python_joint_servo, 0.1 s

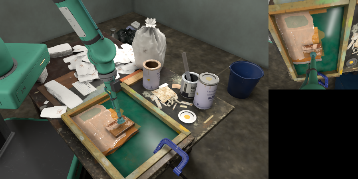R joints -12 -4 86 74 -44 22 86, 492 28 41, 19 -17 -97, 68 73 1, 40. Torso joints 400. Camera 597 -595 742, -6 76 -64, 100 7 -1
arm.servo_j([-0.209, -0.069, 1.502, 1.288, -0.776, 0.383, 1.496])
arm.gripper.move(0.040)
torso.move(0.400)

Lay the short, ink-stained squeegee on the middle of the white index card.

arm.servo_j([-0.210, -0.040, 1.497, 1.280, -0.801, 0.369, 1.531])
arm.gripper.move(0.000)
torso.move(0.403)
